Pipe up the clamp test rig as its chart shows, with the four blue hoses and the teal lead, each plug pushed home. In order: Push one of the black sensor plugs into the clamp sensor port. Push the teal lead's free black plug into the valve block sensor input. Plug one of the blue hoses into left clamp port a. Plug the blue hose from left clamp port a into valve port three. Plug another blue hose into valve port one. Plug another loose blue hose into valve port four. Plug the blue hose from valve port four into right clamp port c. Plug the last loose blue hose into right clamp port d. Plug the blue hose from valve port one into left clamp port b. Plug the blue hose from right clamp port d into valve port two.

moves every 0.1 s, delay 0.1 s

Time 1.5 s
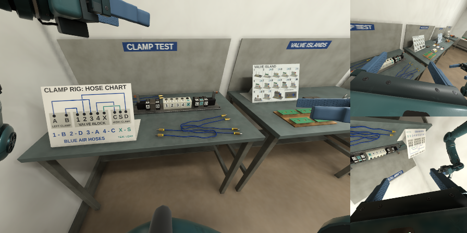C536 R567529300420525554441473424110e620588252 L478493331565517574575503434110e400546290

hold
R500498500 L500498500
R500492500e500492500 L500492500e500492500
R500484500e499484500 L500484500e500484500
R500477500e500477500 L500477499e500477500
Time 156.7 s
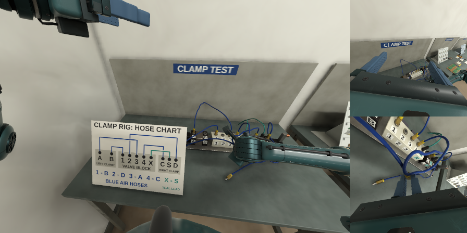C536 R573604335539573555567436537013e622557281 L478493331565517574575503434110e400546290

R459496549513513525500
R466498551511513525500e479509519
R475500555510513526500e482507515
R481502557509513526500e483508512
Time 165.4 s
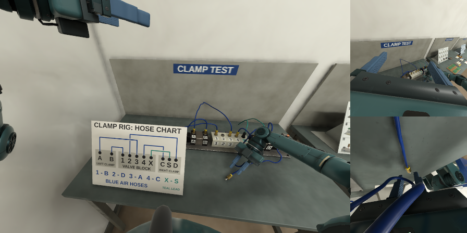C536 R571634326440571463553499415028e620572276 L478494331565517574575503434110e400546290

R490513494
R496514497
R499512499
R500510499500500500503e498501503
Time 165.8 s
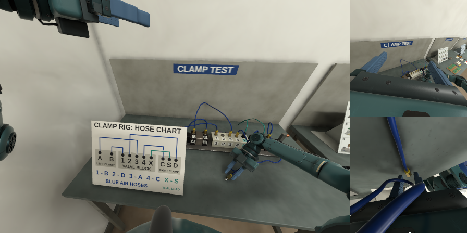C536 R566639323440571462553499415028e619575276 L478494331565517574575503434110e400546290

hold
hold
hold
hold
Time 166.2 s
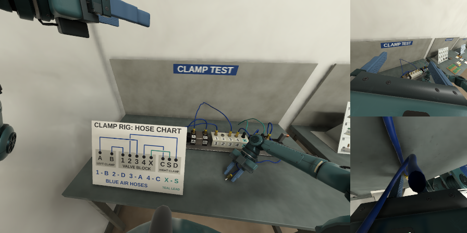C536 R566641323440571462553500415030e619575276 L478494331565517574575503434110e400546290

hold
R499502501500500500470
R499501501
hold
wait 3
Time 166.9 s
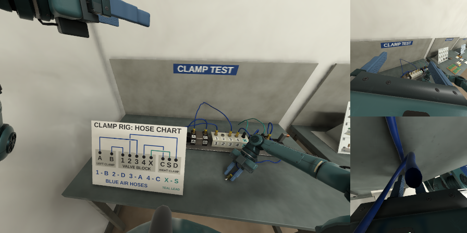C536 R566641323440571463553500415021e619575276 L478494331565517574575503434110e400546290

hold
R501500499
hold
hold
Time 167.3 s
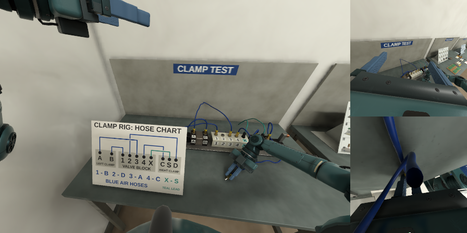C536 R566641323440571462553500415013e619575276 L478494331565517574575503434110e400546290

R500494500
R500487500
R499476502502500501500
R499468505505500503500
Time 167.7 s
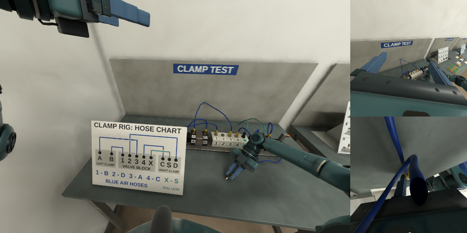C536 R566637323440571462553500415013e620573276 L478494331565517574575503434110e400546290

R499464511512500506500
R499464516519500508500
R499467521528500509500
R500469525535500508500
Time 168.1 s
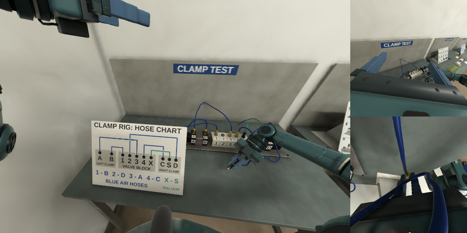C536 R566622328434572478552522417013e625567271 L478494331565517574575503433110e400546290

R501471527538499503500
R502472529538499498500
R503474531538499492500
R504478533537499487500
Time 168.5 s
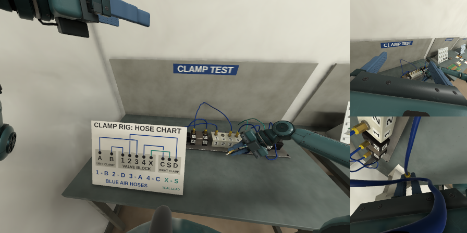C536 R566610339432572517552562442013e631559262 L478494331565517574575503433110e400546290

R505485536534499482500
R506492539531499477500
R506497539527498473500
R507499540524498469500
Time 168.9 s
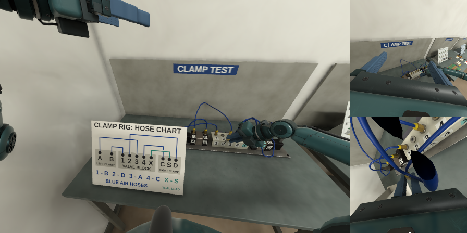C536 R568605354453572551572565475013e632557261 L478494331565517574575503434110e400546290

R508499540519499466500e485516528
R509499539514500464500e480517534
R509501535509500466500
R508507528504500470500
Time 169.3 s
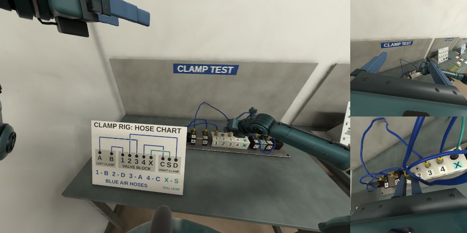C536 R571605370486572569595529489013e626563272 L478493331565517574575503434110e400546290

R506514519501501478500
R504519511500501486500
R502514505500500493500
hold
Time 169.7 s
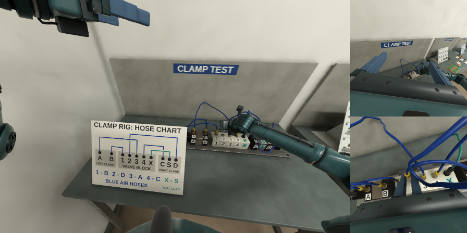C536 R573611377507571570599502489013e618569281 L478493331565517574575503434110e400546290

hold
R500500500499500500500
hold
hold
R500504500
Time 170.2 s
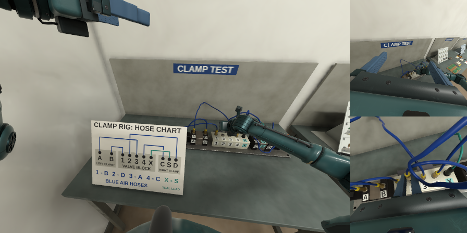C536 R573611378508571570599500489013e617570282 L478493331565517574575503434110e400546290

R500507500
R501511501
R501512501
R501512501
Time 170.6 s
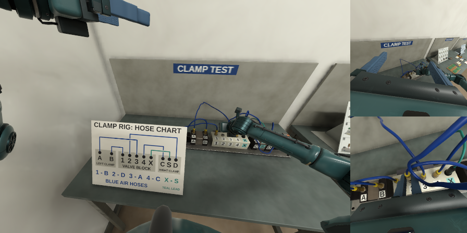C536 R574614378508571570599501489013e617571281 L478493331565517574575503434110e400546290

R500509500
R500508500
R500507500
R500505500
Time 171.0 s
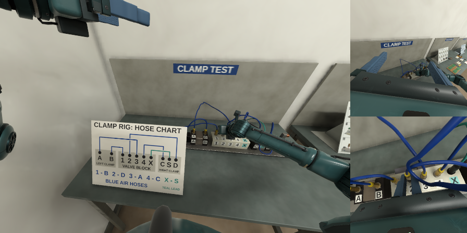C536 R574618378508571570599501489013e616572281 L478493331565517574575503434110e400546290

hold
hold
hold
R500505500
R500508500
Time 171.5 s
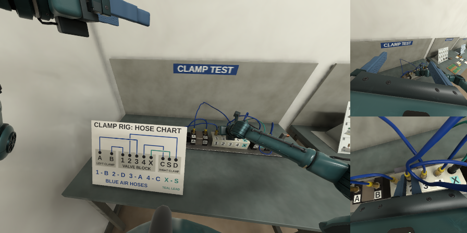C536 R574618378508571570599500489013e616573281 L478493331565517574575503434110e400546290

R500512500
R500514500
R501515500
R501517500
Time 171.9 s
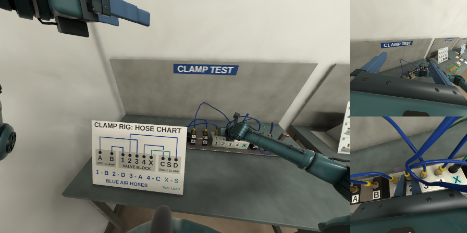C536 R574620378508570571599501488013e616573281 L478493331565517574575503434110e400546291

R501517500499500500500
R500514500500500499500
R500513499501499499500
R500512500500499500500
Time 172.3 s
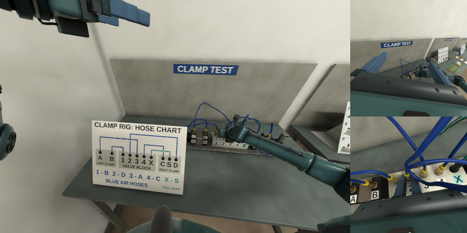C536 R574621379508568573599500488013e616575281 L478493331565517574575503434110e400546291

R500507500497500500500
R501502500495500500500
R501499501494500500500
R500497501
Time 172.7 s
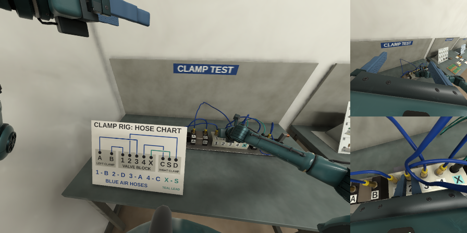C536 R574621378507569572599500489013e616574280 L478493331565517574575503434110e400546290

R500496500498500500500
hold
hold
hold
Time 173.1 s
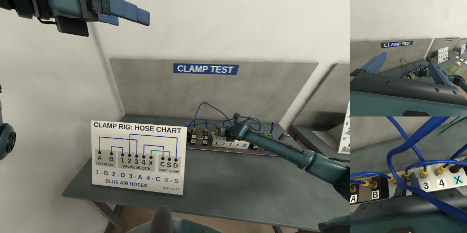C536 R574621378507571570599500489013e616574280 L478493331565518574575503434110e400546290

hold
hold
R500498500500500500517
R501500500
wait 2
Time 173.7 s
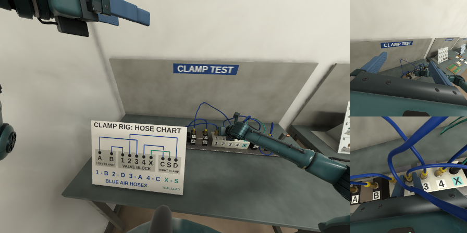C536 R574620379507571570599501489026e616573281 L478493331565517574575503434110e400546290

R499500497
R499495493
R499487488
R499480483
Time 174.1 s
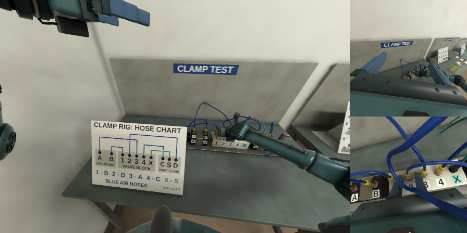C536 R574620377507571570599500489030e617573280 L478493331565517574575503434110e400546290

R498470481e513483492
R498460480500499500500
R498451481501497500500
R499446483501494500500
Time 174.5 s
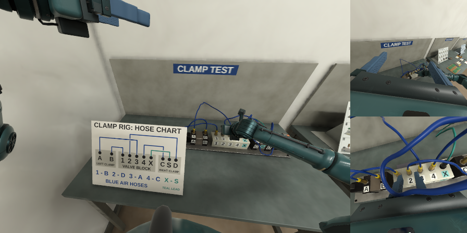C536 R573608369507571570599500490030e622567277 L478494331565517574575503434110e400546290

R500441484502491500500
R500440485502490500500
R500442483502489501500
R500445480503488501500
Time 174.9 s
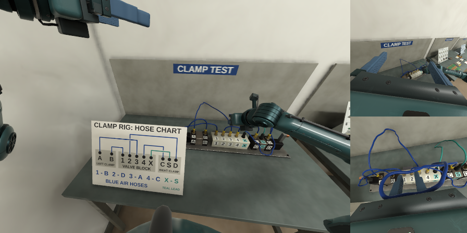C536 R573585362499569572600500501030e628557272 L478494331565517574575503433110e400546290

R501457472503488501500
R502469463503489501500
R504483455502490501500
R504492455502491501500
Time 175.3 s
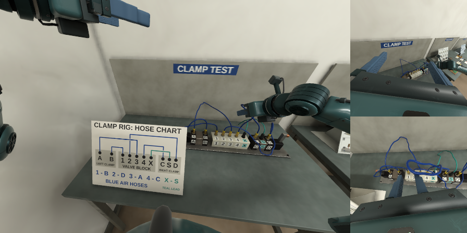C536 R573566350486566574598501518030e634546259 L478494331565517574575503433110e400546290

R502498470501494500500
R500501489
hold
hold
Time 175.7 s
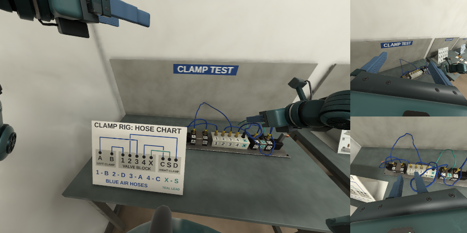C536 R574564338480564574597500526030e637535243 L478494331565517574575503433110e400546290

hold
hold
hold
hold
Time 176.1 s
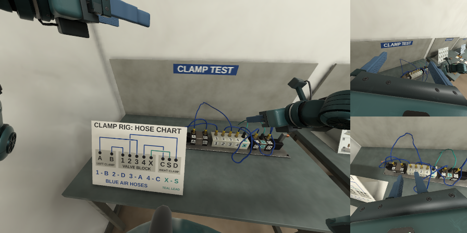C536 R574564338480564574597500526030e637535243 L478494331565517574575503434110e400546290

hold
hold
hold
hold
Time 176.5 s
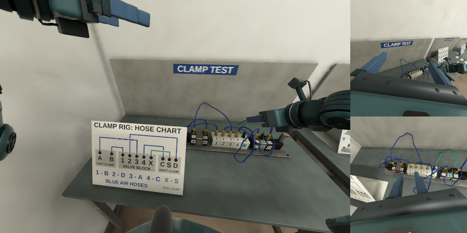C536 R574564338480564574597500526030e637536243 L478494331565517574575503434110e400546290

hold
hold
hold
hold
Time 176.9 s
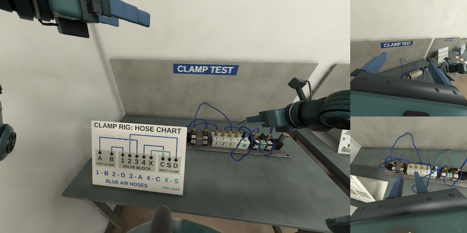C536 R574564338480564574597500526030e637536243 L478494331565517574575503434110e400546290

hold
hold
hold
hold
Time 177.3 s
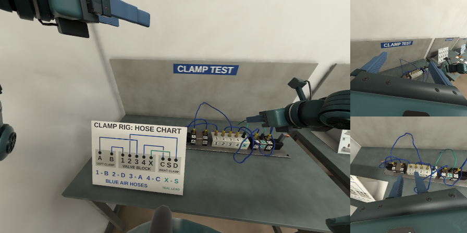C536 R574564338480564574597500526030e637536243 L478494331565517574575503434110e400546290

hold
hold
hold
hold
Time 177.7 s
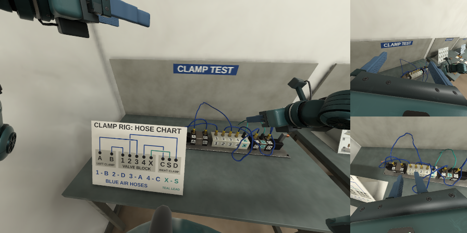C536 R574564338480564574597500526030e637536243 L478494331565517574575503434110e400546290

hold
hold
hold
hold
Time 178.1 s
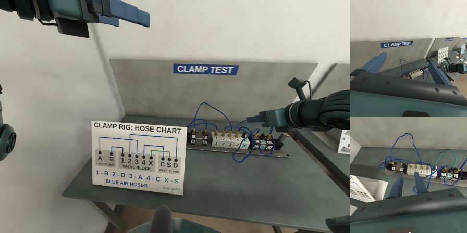C536 R574564338480564574597500526030e637536243 L478494331565517574575503434110e400546290

hold
hold
hold
hold
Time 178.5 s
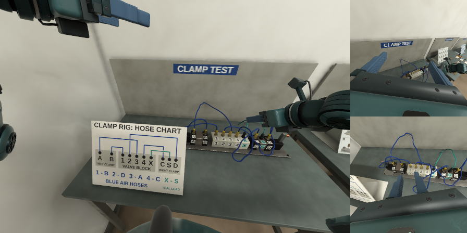C536 R574564338480564574597500526030e637536243 L478494331565517574575503434110e400546290

hold
hold
hold
hold
